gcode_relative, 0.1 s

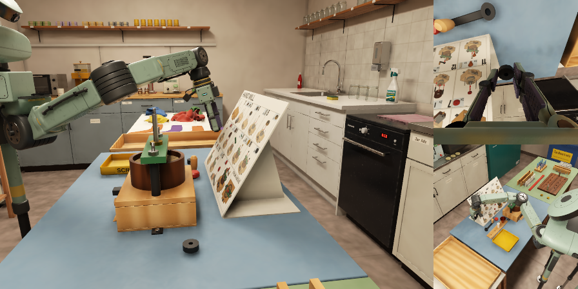R 823 25 138, 26 -8 -96, 32 95 1, 30. Base. Camera 545 -1021 337, 25 94 -25, 96 -26 -1

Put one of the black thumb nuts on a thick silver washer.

G91 G1 X-20.9 Y-13.0 Z10.5 A-0.2 B0.3 C0.9 S23.9
